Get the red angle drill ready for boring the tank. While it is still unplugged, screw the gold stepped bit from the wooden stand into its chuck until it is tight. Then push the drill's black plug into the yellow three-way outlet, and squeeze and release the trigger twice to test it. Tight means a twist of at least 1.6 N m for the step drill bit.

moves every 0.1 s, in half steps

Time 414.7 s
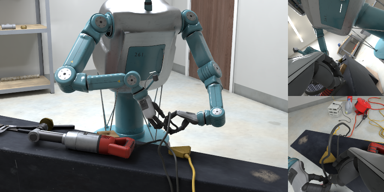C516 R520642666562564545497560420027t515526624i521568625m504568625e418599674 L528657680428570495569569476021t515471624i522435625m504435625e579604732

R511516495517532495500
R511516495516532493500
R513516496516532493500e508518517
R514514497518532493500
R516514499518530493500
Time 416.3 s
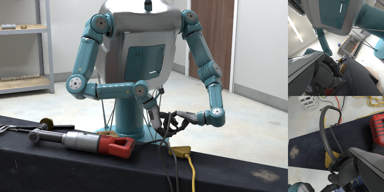C516 R533650664584547528473580447027t515526624i521568625m504568625e429609682 L528657680428570495569569476021t515471624i522435625m504435625e579604732

R515512504
R513508504
R508506503
R506504500
hold
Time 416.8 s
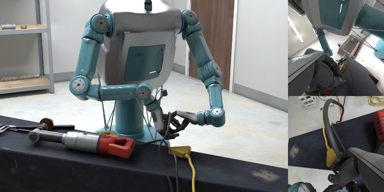C516 R536652665584547528473580447027t515526624i521568625m504568625e432611682 L528657680428570495569569476021t515471624i522435625m504435625e579604732

hold
hold
Rt500504500i500496500m500496500
Lt505467486
Rt500504500i500496500m500495500
Rt500504500i500496500m500495500
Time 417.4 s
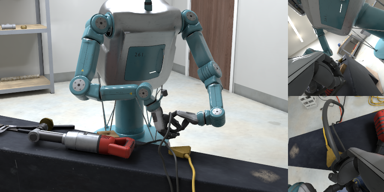C516 R536653664584547528473580447020t516529624i521564625m504564625e432611682 L528657680428570495569569476021t516471624i522435625m504436625e579604732

Ri500496500m500495500
Rt500503500i500496500m500495500
Rt499503500i500496500m500495500
Rt499503500i500496500m500495500
Rt500504500i500496500m500495500
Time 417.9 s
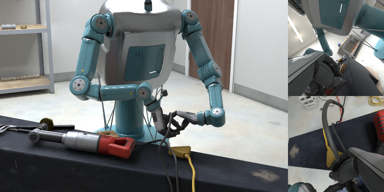C516 R536653664584547528473580447009t515533624i521557625m504557626e432611682 L528657680428570495569569476021t517471624i522435625m504436625e579604732

Rt500504500i500495500m500494500
Rt500506500i500495500m500493499
Rt500505500i500495500m500498499
Rt500503499i500495499
Ri500494499
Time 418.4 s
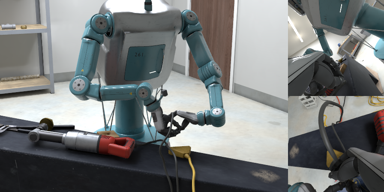C516 R536653664584547528473580447007t516532626i521552626m504556627e432611682 L528657680428570495569569476021t517471624i522435625m504436625e580604732

Rt500514496i500494498m500493497
Rt502529490i499486493m501489495 Lt501467486m501511495
Rt504541481i498478488m501485492
Rt505543478i496475486m501484491
hold
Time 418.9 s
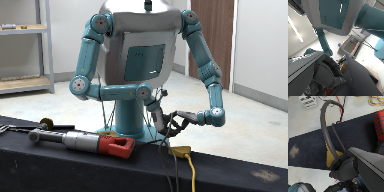C516 R536653664584547528473580447003t515535625i522551625m503555626e432611682 L528657680428570495569569476021t517471624i522435625m504436625e580604732

Lt501466485i498521492
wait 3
Lt501465485i498522492
hold
hold
R501498501
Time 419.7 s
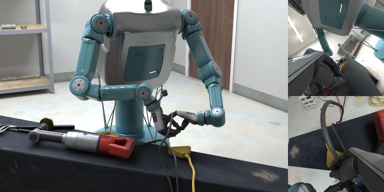C516 R536653664584547528473580447003t514535625i522551625m502555626e432611682 L528657680428570495569569476020t517471624i522435625m504436625e580604732

R503496503 Lt501467486
R504496504
R506496503
hold
hold
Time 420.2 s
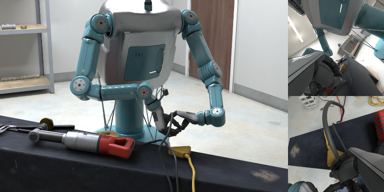C516 R537652665583547528473580447003t514535625i522551625m502556626e433611682 L528657680429570495569569476020t517471624i521435625m504436625e580604732

hold
Lt500467486i498522492
hold
hold
Lt500466485
R499496501499502499500 L500500500496500499500t500464484i501524491m501512495
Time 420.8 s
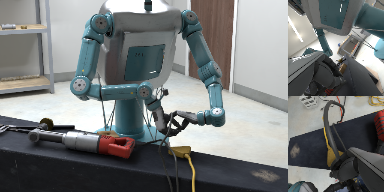C516 R537652665584547528473580447003t514535625i522551625m502556626e433611682 L528657680429570495569568476020t517471624i519434625m504436625e580604732

R499492504493502496500 L500500500489500497500
R499490504485500493500 L499500501483500494500t500464483i501525490m501512494
R498490507480498491500e481502510 L499500501480498491500
R500488508479498490500 L499500501479498490500t500465484e529504530
R501488510479496487500 L499502501478496488500t500463483
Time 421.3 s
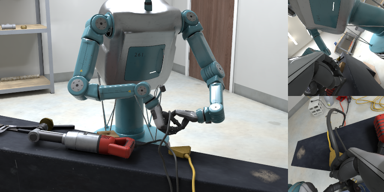C516 R536649666586545523478574436003t514535625i522551625m502556626e429611685 L528657680433573484573560467020t516471624i523435625m505436625e585606738

R501488510479494487500 L499502501476496490500
R500490511478494488500 L497502503476494490500
R500492511476492487500 L499504501476492487500
R501492513476490487500 L499504501476490487500
R503492511478490488500 L499504501475490488500
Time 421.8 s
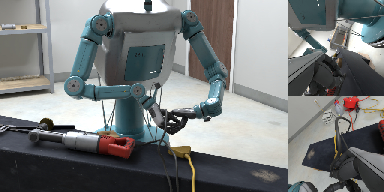C516 R536647668589540520489562422003t514535625i522551625m502556626e424612690 L529658679442574467581546462020t516471624i523435625m505435625e591608748

R504494513478488488500 L499506501476488490500
R504496513476486487500 L500506500478488488500
R503498514478484488500 L500508500478486488500
R503498514479484490500e487496501 L499508499476484490500e511504537
R504500513480482488500 L500508500476484490500e508504537
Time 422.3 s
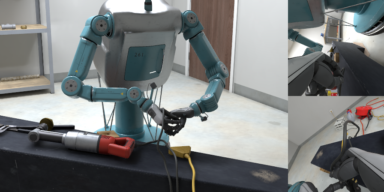C516 R537645671591535524506544410003t514535625i522551625m502556626e420612693 L529660679456570443590528465020t516471624i523435625m505435625e593610758

R504500513480482488500 L501508499479484490500
R504502513479482490500 L500510497480482491500
R503502511485484493500 L499508499485484493500
R501502507492490497500 L500504500490492496500
hold
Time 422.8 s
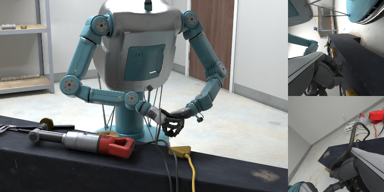C516 R537645673589533531522529407003t514535625i522550625m502556626e419611692 L530661678470563428595517474020t516471624i523435625m505435625e593611766

hold
R501502501 Lt501462482i497525489
hold
hold
R498502507494492497500 L500504497493492496500
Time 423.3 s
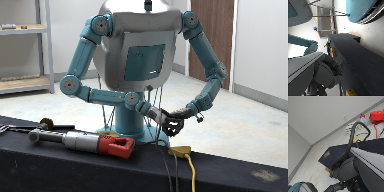C516 R537645673589533531522529407003t514535625i522550625m502556626e419611692 L530661678470563428595517474012t516465623i526445622m504431625e593611766

R496504510486484494500m503483492 L499508496486484494500t501469485i494514494m501522491
R494506511482480493500 L500510497482480493500
R496506510482478493500 L501508496482478493500t503469485m501524490
R497510511485478493500 L503508494483478491500t505470486i499513495m501523490
R496512510485478493500 L502508493483480491500t505476490i500508497m502519493
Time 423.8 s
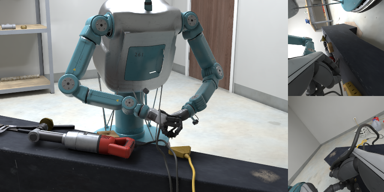C516 R537646676585532541539514409003t515536625i522550625m505556627e417610690 L531664677487553416599508490012t512464622i520444623m503430626e589614774

R497514508486478494500 L500510494485480493500t504484494i500503499m503516494
R496514507486478494500 L501510496485480493500t503487496i499502499m502515495
R496514507486480494500 L501510496485480493500t502490497i499501500m501514496
R496514507487482496500 L501508496487480493500t502489497m501518494
R497510506492488497500 L501506496t502487496i499503499m501519493
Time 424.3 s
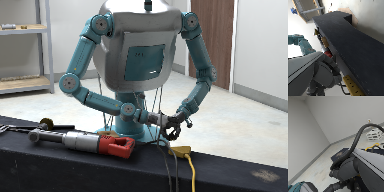C516 R536648678579532552555499417003t515536625i522550625m505557627e419609687 L532666675506542409600501507014t514465623i521442624m504430627e582617779

Lm501519492
R496506501 L500500500500500500500t503484495i499504499m501519492
Lt503483493i499505498m501520491
Lt503481493i499506498m501521491
L501498499t503482493m502518492
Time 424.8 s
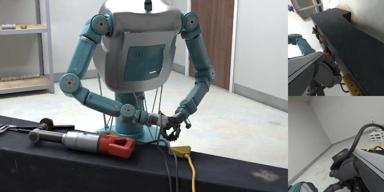C516 R536648678578532553557498418003t515536625i522550625m505557627e419609686 L532666675508541409600500509013t514465623i521443624m503430627e582617779

Lm502521491
Lt501491497i499503499m501511496
Lt500499500i499500500m499500500
Lt500501500i500499500m499499500
Lt500502500i500498500m500499500
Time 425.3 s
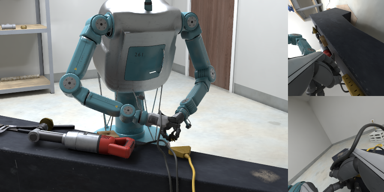C516 R536648678578532553557498418003t515536625i522551625m505556627e419609686 L532666675509541409600500509016t514465623i521441624m502428627e582617779

Lt500502500i500498500m500499500
Lt500503500i500498500m500499499
Lt500511500i500489500m501494498
Lt501516501i499481500m502490497
Li499480500m502491498
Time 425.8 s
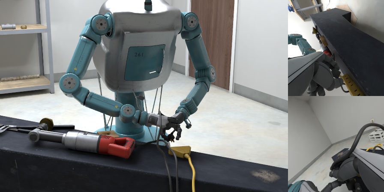C516 R535649678578533553557498418002t515536625i522551625m505556627e419608686 L532666675508541409600500509031t514473623i522432624m503423626e582617779

Lt501508501i498485500m501497500
Lm500503501
Lt500502500i500501500m500505500
Li501506501
Li501507501
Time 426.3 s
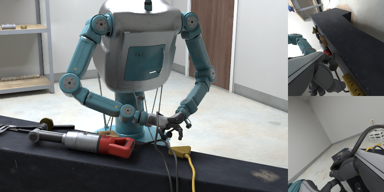C516 R535649678578533553557498418002t515536625i522551625m505554627e419609686 L532666675508541409600500509050t515484624i521417625m504421625e582617779

hold
hold
L499498504
L498496510
L498492516
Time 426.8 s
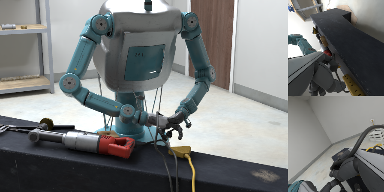C516 R535649678578533553557498418002t515536625i522551625m505554627e419609686 L532666676508541409600500509048t515484624i521421626m504421625e581617780

L500490520
L498492518
hold
hold
hold
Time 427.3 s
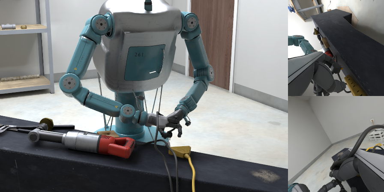C516 R535649678578533553557498418002t515536625i522551625m505554627e419609686 L531664679508541409600500509048t515484624i521421626m504421625e580617785

L498494513
L494488525
L492486535
R500500500499498501500 L495484535
R501500499497494497500 L495488532496496501500
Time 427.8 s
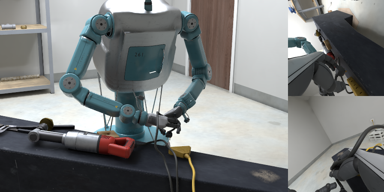C516 R535649678578533554557498418002t515536625i522551625m505554627e419608686 L531661686508541409600500509048t515484624i521421626m504421625e578617792

R501502499496488493500 L495494527494490503500
R503502497496482490500 L490502521491484503500
R503502497495480489500 L484506515490480504500
R503502494493478487500 L481510512490478504500
R501502496493478487500 L483508511490478504500
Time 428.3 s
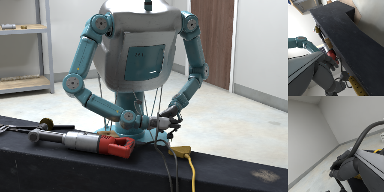C516 R536649677572528564568489428002t515536625i522551625m505554627e424608682 L528662691520535408597504523048t515484624i521421626m504421625e575616797

R501502496495480489500 L483508511490480504500
R503502497496484493500 L486508511490482504500
L491504506493488501500
R500500500499496499500
hold
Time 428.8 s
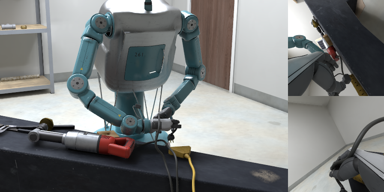C516 R536650677566526571575483436002t515536625i522551625m505554627e429608680 L526663693531529409593508535048t515484624i521421626m504421625e571617797

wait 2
Lt500501500i499499500m500501500
Lt500507501i498492501m500510497
Lt500516502i497482501m501528479
Lt500523499i495477498m501532460
Lt501520498i496483497m501521461
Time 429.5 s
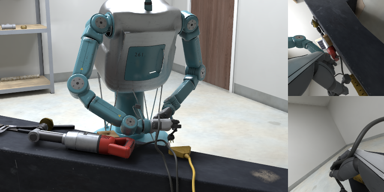C516 R536650677566526571575483436002t515536625i522551625m505554627e429608680 L526663693531529409593508535059t515500626i518403626m505450602e571617797

hold
Lt500506499i499497499m501502491
Lm500501494
Lm500500495
hold
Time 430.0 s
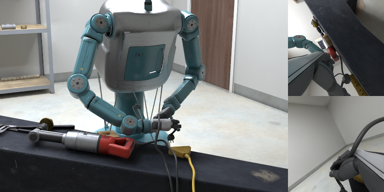C516 R536650677566526571575483436002t515536625i522551625m505554627e429608680 L526663693531529409593508535072t515513623i515394624m506457576e571617797

L501500499t500489502i500505502
L503502494t500483502i500511502
L504504490t500485501i500511501
L503506486500502500500t500490500i500512500
L504506485501502499500t500490500i500510500
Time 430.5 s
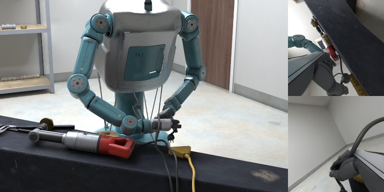C516 R536650677566526571575483436002t515536625i522551625m505554627e429608680 L526663691530529409594508534048t515495625i515408626m506457575e571618795

L506506480501502499500t500487500i500511500
L507506479t500489500i500511500
L507508479501502499500t500492500i500511500
L507508479500502497500t500496499i500506499m500500499
L507508479t502476494i502524494m500500497
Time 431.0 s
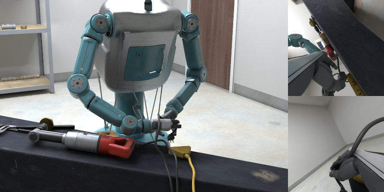C516 R536650677566526571575483436002t515536625i522551625m505554627e429608680 L528665685529529409594507533025t515481625i516425625m506457574e572619791

L507506482501502499500t500499500i500502500m500499500
L506506486501502499500t501488498i501513498m500500499
L504504487t499511502i499490502m500500502
L504504487
L503504489500502500500t499510501i499490501
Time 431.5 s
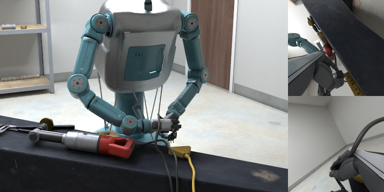C516 R536650677566526571575483436002t515536625i522551625m505554627e429608680 L529667681529529409595506532019t515477624i516429625m506457574e573619787

L503502492t500503500i500497500
L501502496
Li500501500
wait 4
Lt500496500i500504500
hold
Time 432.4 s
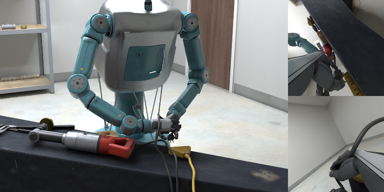C516 R536650677566526571575483436002t515536625i522551625m505554627e429608680 L530667680528529409595506531022t515479624i516427625m506457574e574619785

Lt500496500i500504500
Lt500496500i500504500
Li500504500
Lt500497500i500504500
Lt500496500i500504500
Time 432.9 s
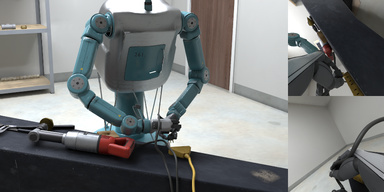C516 R536650677566526571575483436002t515536625i522551625m505554627e429608680 L530667680528529409595506531014t515474624i516433625m506457574e574619785

Lt500499500i500505500
Lt500496499i500505499m500500499
Lt501490497i501510497m500500497
Lt501484495i502514495
Lt501485496m500500497
Lt501484496i502515496m500500497
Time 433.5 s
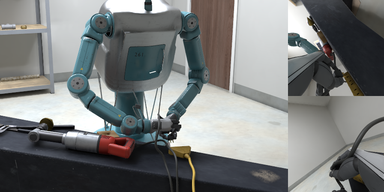C516 R536650677566526571575483436002t515536625i522551625m505554627e429608680 L530667680528529409595506531011t515472624i516436625m506456571e574619785

Lm500500497
Lm500500497
hold
Lt501485496i502515495m500500497
hold
Lm500500497
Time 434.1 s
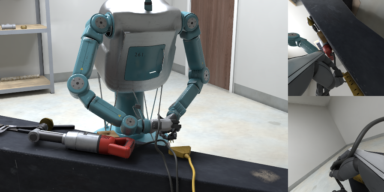C516 R536650677566526571575483436002t515536625i522551625m505554627e429608680 L530667680528529409595506531011t515472624i515436625m506456565e574619785

hold
Lm500499498
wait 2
L501500499
R501502501 L500502497
L501504496
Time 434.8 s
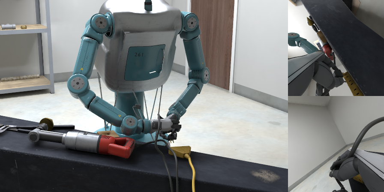C516 R536650677566526571575483436002t515536625i522551625m505554627e429608680 L530667680528529409595506531012t515472624i515436625m506455563e574619785

R501504501 L502504493
R500504503 L503504492500498500500e504500487
R500504503 L503506492e504500485
R500506503 L503506489e504500485
R501506504500500500500 L504506487500498503500e502502484
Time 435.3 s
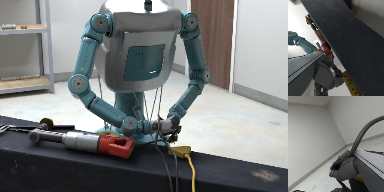C516 R536651677566526571575483436002t515536625i522551625m505555627e430609680 L531669678529529409595506532012t515472624i515436625m506455563e575619782

R500508506 L506506486
R500508506 L506506486
R501508507 L506504483
R501508507 L506504486499498501500
R500508508 L506504486
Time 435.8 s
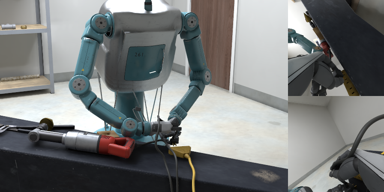C516 R536653678566526570575482436002t515536625i522551625m505555627e430610681 L532670675530529409594508534012t516472624i515436625m506455563e575620778

R500508508 L506502486
R500510511 L506502486501500501500
R500512511 L504504487
R498512510 L504502487
R498512510 L504502487500498500500
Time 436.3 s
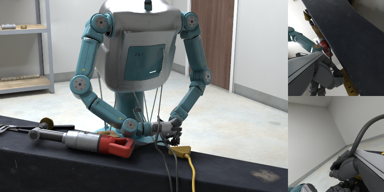C516 R536654678566527570575481436002t515536625i522551625m505556627e431610682 L533670673530529409594508534012t516472624i515436625m506455563e576620776

L503502489
R500504497500500500500 L500504497
hold
hold
hold
hold
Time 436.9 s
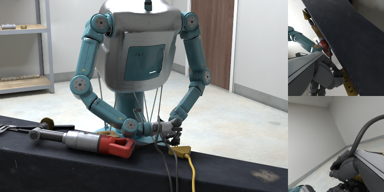C516 R537653677567527569574480436002t515536625i522551625m505556627e431610682 L533670673531529410593509535012t516472624i515436625m506455563e575620776

R500502497499500504500
R500502497497500511500 L501502496
R500502503496498515500 L502502493t499485496m500500499
R501500504494498517500 L502498493500502500500
R500504503495498518500 L502502493
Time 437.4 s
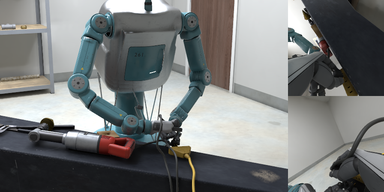C516 R537654676564536568576485437002t515536625i522551625m505556627e429607678 L533671672531530410593508535012t515472624i515436625m506455563e575620775

R500506503494498517500 L503502492
R497506503494498514500 L503502492
R496508504497498511500m500482490 L503502492
R497508503500498508500 L503502492
R497508503500498506500 L504500493
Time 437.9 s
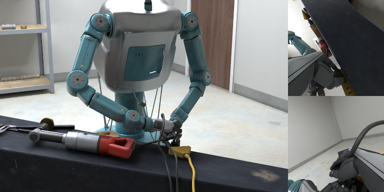C516 R536655676559545567578490438003t515536625i522550625m505557627e428603673 L533672671530530410594508534011t515472624i515435625m506455563e575620773

L504500493
R499506504
hold
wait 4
R499506504 L501500496
R497508503 L503500494
